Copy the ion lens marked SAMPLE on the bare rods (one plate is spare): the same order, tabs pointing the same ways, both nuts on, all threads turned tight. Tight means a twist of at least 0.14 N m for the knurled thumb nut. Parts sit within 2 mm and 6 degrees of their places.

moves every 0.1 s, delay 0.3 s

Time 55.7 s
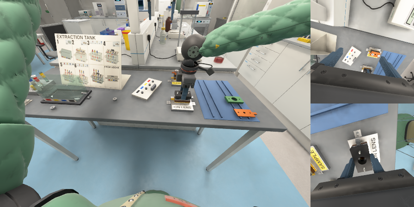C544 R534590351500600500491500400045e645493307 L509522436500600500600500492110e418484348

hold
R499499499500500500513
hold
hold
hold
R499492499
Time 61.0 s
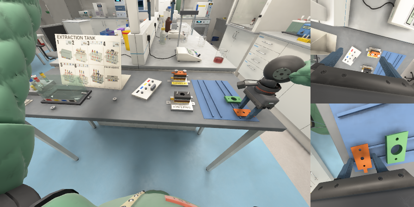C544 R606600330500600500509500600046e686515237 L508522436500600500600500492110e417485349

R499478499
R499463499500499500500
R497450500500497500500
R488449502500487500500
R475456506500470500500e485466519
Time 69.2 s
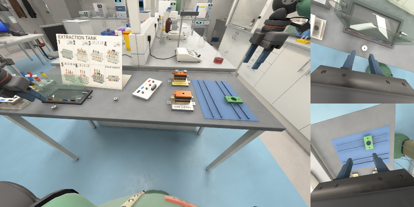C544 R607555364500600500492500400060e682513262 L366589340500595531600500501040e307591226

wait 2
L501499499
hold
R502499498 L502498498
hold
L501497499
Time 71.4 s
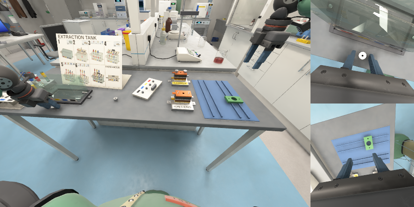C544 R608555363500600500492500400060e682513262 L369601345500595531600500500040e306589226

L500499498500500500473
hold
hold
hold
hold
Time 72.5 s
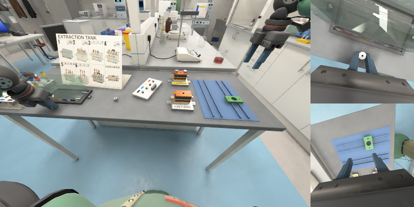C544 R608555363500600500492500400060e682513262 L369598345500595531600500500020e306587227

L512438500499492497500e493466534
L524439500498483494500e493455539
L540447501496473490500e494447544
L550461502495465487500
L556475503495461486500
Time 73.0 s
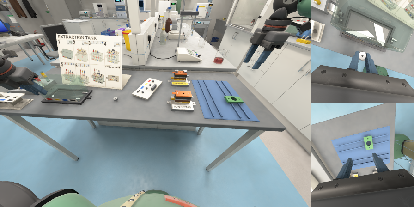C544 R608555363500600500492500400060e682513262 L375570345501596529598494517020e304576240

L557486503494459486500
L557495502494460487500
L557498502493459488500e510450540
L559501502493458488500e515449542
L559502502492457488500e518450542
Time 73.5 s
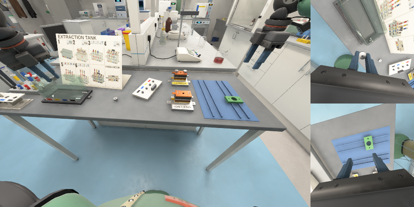C544 R608555363500600500492500400060e682513262 L404560346505598521560480577020e305549261

L562505502491455488500e523449545
L561505503491456490500
L561506503491456491500
L562506503490454491500e536454548
L562506503490454491500e541454546
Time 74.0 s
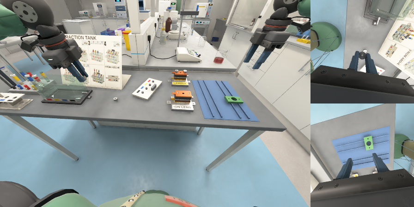C544 R608555363500600500492500400060e682513262 L434563347510599512484490598020e315523282

L563506502489454492500e545455546
L565506502488452493500e552455547
L565507503487451494500e556459545
L567506504486450495500e562459543
L568506504485450496500e567460540
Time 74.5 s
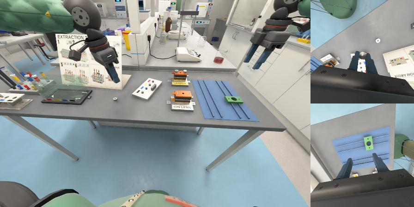C544 R608555363500600500492500400060e681513261 L467566349516599502416512553020e337498305

L569506504484450497500e571462536
L568506503484450498500e572466531
L568506503483449499500e576469528
L565505504484451500500
L558505504485457501500
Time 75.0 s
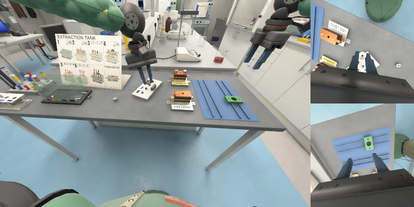C544 R607555363500600500492500400060e681513261 L502570350522597491409517463020e371476322

L548506503487465501500
L531510502491476500500
L516511501495486500500
L505506501
hold
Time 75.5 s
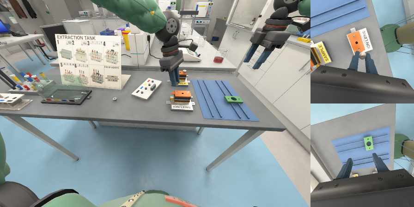C544 R607555363500600500492500400060e680513261 L527574351526595485448501414020e401465329

hold
L499499499
hold
hold
L497499499
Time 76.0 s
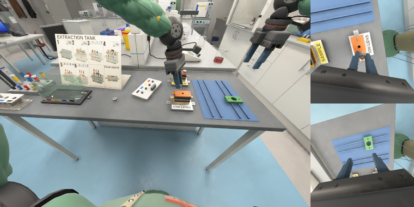C544 R607555363500600500492500400060e681513261 L528575351527595485450500413020e404465329

hold
hold
hold
hold
L498499500
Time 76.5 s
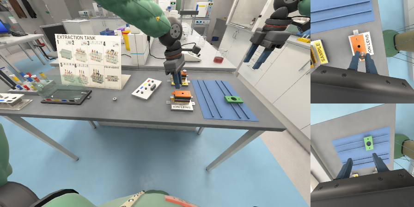C544 R607555363500600500492500400060e681513261 L527576351527595485450500413020e404465329

L497501501
L497502501
L498503500
L499504499
L499504499
L499504499
L499504499
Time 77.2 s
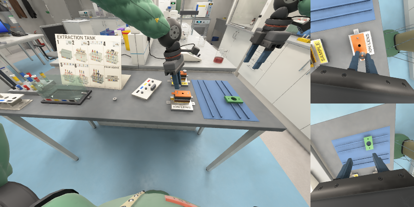C544 R607555363500600500492500400060e681513261 L527577352527595485450500413020e404466330

L499504499
L499504500
L499504500
L499504499
L499504498
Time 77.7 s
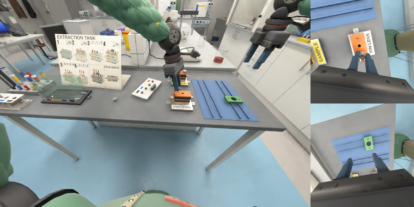C544 R607555363500600500492500400060e681513261 L527580352527595485450500413020e405467331

L499504499
L499504499
L499504499
L499503499
hold
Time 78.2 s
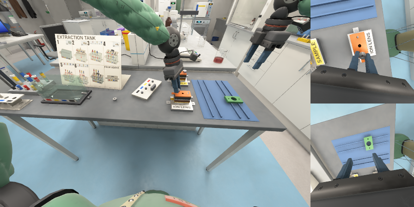C544 R607555363500600500492500400060e680513261 L527583352527595485450500413020e405468332

hold
L499499499
hold
hold
hold
L499499499500500500511
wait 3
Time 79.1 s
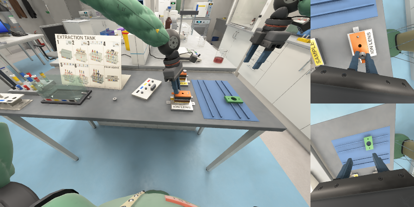C544 R607555363500600500492500400060e680513261 L527584352527595485450500413020e406468333

hold
L499499499502500503500
L498500498504500506500
L499499498504500508500
L499499499504499508500
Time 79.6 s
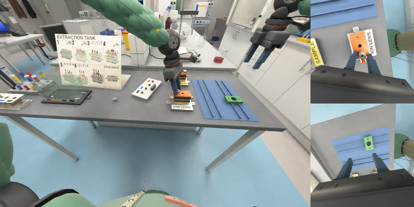C544 R607555363500600500492500400060e681513261 L527584352524596486450500413031e407467332

L498498500505499508500
L498499500505500508500
L498498499504500508500
L499499499504500508500
L499498499504500507500
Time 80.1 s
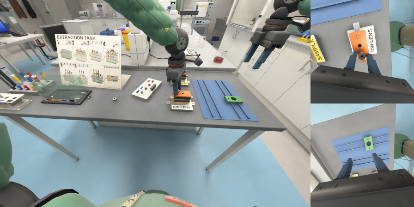C544 R607555363500600500492500400060e680513261 L527584352511599494451500413031e419458326

L499498499504500507500
hold
hold
hold
L498499500500501500483
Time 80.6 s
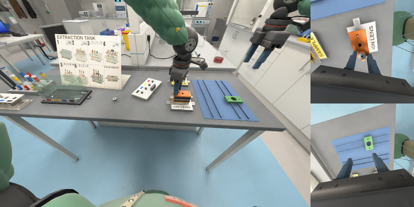C544 R607555363500600500492500400060e680513261 L526584352500600500451500413031e429452321

L499499499501503500500
L500499498501509500500
L500499498500527500500
L499499498499546500500
L499499498500556500500
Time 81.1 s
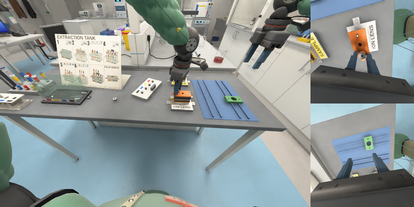C544 R607555363500600500492500400060e680513261 L526584352500600501442500418020e429453321

L499499497500560499493
L499499497499560499504e478540534
L499499497499560500500
L498499497499559500500
L498499497499559500500e485539527
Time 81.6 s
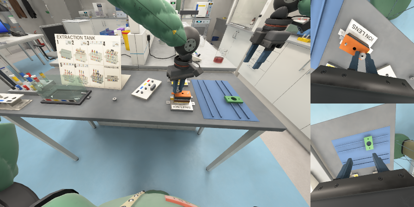C544 R607555362500600500492500400060e680513261 L527584352500600500400500504019e416468335

L498499497499558500500
L498499497499560500500e490536522
L497499497499558500500
L497499498500560500500e492534519
L497499498500560500500
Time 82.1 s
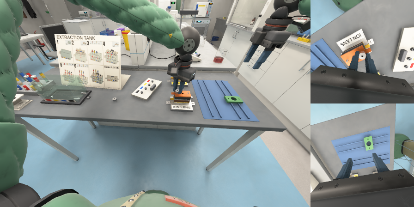C544 R607555362500600500492500400060e680513261 L527584352500600500444500583020e408484346

L497499498500559500500e495532517
L497499499500559501500
L497499499500559501500e498528514
L497499499500560501500
L497499499500559500500e498527511
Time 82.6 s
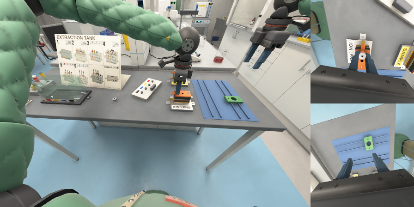C544 R607555362500600500492500400060e680513261 L527584352500600501553499585020e404499354

L497499500500559500500
L497499500500559501500e500525510
L497499500500558501500
L498499500500558500500e501524509
L498499500500560500500
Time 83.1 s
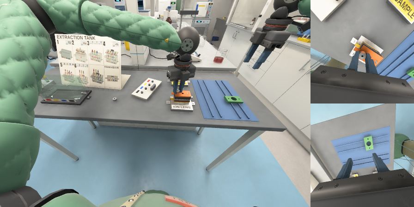C544 R607555362500600500492500400060e680513261 L527584352500600500600500497020e401511358

L498499500500560500500e502522508
L498499500500558500500
L499499500500556500500
L499499499500535500500e503515505
L499499499500513500500
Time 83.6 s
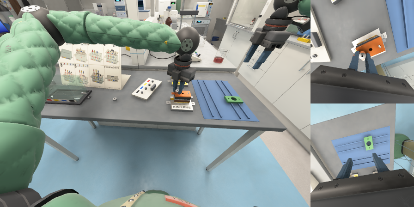C544 R607556362500600500492500400060e680513261 L527584352500600500546500411020e401521362

hold
hold
L499499499500497500511
L499499499500491500500
L499499499500473500500e503494499
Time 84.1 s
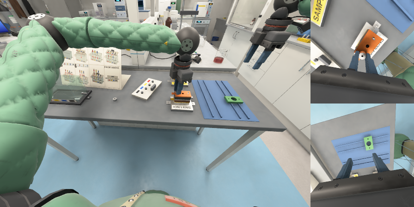C544 R607555362500600500492500400060e681513261 L527584352500600500527500404019e401524363

L499498499500454500500
L499498499501444500500e503484496
L499499499501442500500
L499498499500442500500e504484496
L499498499500442499500
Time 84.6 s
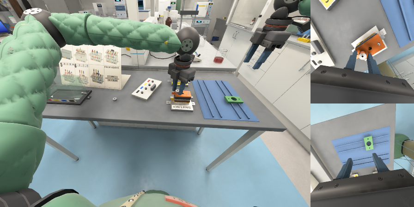C544 R607555362500600500492500400060e681513261 L527584352500600500582500442031e401519361

L499498499500441500500e504482495
L499499499500442500500
L499498499500442500500e506481494
L499499499500441499500
L499498499500441499500e507479492
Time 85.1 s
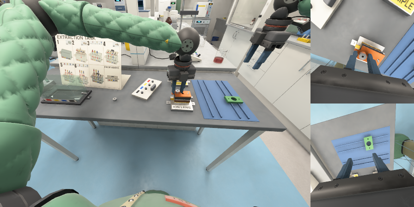C544 R607555362500600500492500400060e681513261 L527584352500600500595500531031e403508358

L499499499500441500500
L499498499500441500500e510477491
L499499499500441500500
L499498499500442500500e511477490
L499499499500442500500
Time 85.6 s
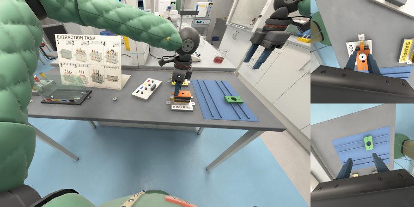C544 R607555362500600500492500400060e681513261 L527585352500600500520500598031e405496353

L499498499500442500500e513475488
L499499499500441500500
L499498499501441500500
L499499499500442500500e518473484
L499498499500442500500
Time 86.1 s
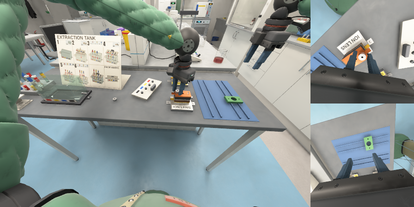C544 R607555363500600500492500400060e680513261 L527585352500600499425500566031e409482345

L499498500500442500500
L498498499500443500500e525473480
L498499499500442500500
L499499499500442500500
L499499499500445500500
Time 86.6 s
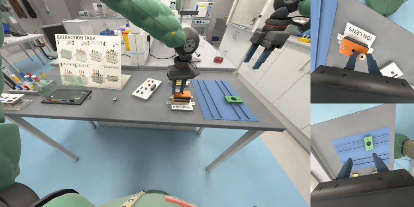C544 R607555363500600500492500400060e680513261 L526585352500600500409500459031e418465334

L499498500500465500500
L499498500500486500500
L498499500
hold
L499499498500501500483
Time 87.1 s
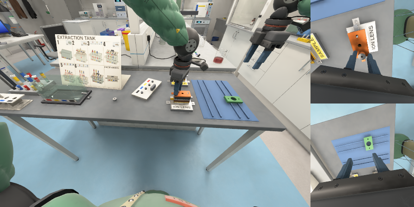C544 R607555363500600500492500400060e680513262 L526585352500600500451500413030e428454323

L499498498500503500500
L499498498500509500500
L499499499500528500500
L499499498500547500500
L499499498500557500493
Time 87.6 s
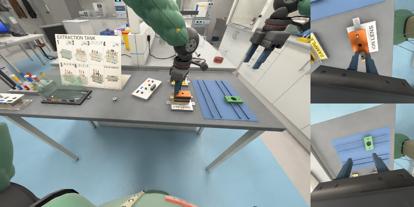C544 R607555363500600500492500400060e680513261 L526585352500600500443500418020e427455324

L499499498500559500504e479537532
L499499498500559500500
L498499498500560500500
L498499498499559499500e484537527
L498499498499558500500
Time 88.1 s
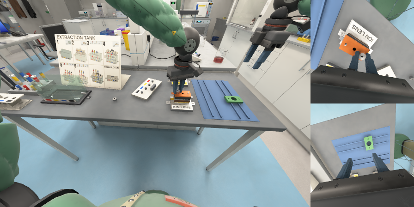C544 R607555362500600500492500400060e680513261 L527584352499600501400499505020e415469337

L498499498500560500500
L498499498500560500500e490537522
L498499498499560500500
L498499498499560500500e493532518
L498499498499558500500
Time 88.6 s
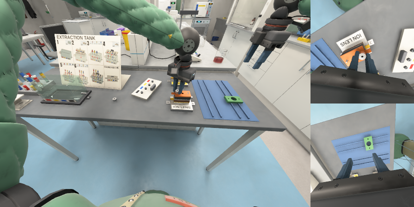C544 R607555362500600500492500400060e680513261 L527584352500600501454499589020e407485347

L498499498500558500500
L497499499500558500500e496531515
L497499499500559500500
L498499499500559500500e499527512
L498499499500559500500
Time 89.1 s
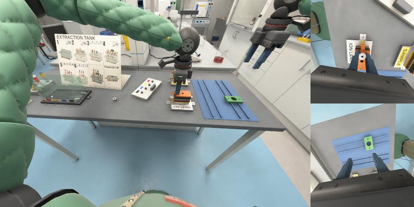C544 R607555362500600500492500400060e680513261 L527584352500600500544500590020e403500354

L498499499500560500500e500527511
L498499499500560500500
L498499499500559500500e501524509
L498499499500559500500
L498499499500559500500e502522508
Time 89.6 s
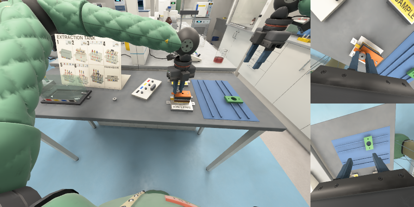C544 R607555362500600500492500400060e680513261 L527585352500600500600500496020e401512359

L498499499500559500500
L498499499500559500500
L498499499500556500500e503520506
L498499499500536500500
hold
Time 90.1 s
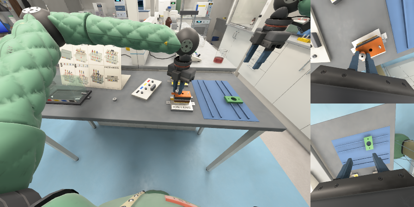C544 R607556362500600500492500400060e680513261 L527585352500600500546500411020e401522362

hold
hold
L499499499
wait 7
L499499499500497500511
L498499499500491500500
L498498499500473500500
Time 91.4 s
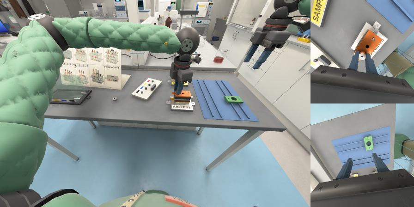C544 R607555362500600500492500400060e680513261 L527584352500600500527500404020e401524363

L499498499500454500500e503487497
L499498499500444500500
L500498499500443500500
L499499499500443500500e504485496
L499499499500442500500
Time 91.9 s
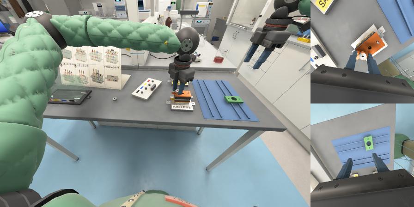C544 R607555362500600500492500400060e681513261 L527584352500600500575500434031e401519361

L499498499500441500500e505481495
L499498499500441500500
L499498499500442500500e506481494
L499499499500442500500
L499498499500441500500e507480493
